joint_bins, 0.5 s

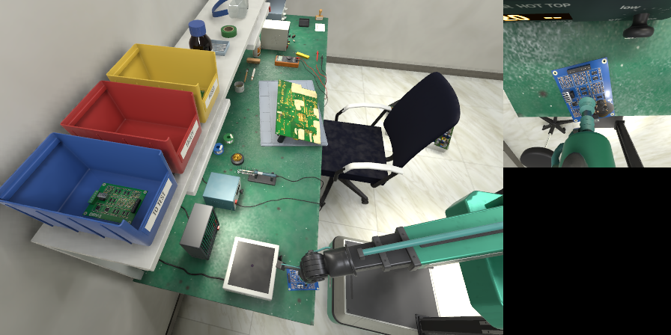R joints -18 67 42 51 0 -67 5, 550 164 22, 0 0 -100, 22 -98 0, 40. Torso joints 691. Camera 693 328 927, 13 -55 -83, -98 -20 -1

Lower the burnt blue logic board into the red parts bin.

128 124 130 130 128 132 128 0 128
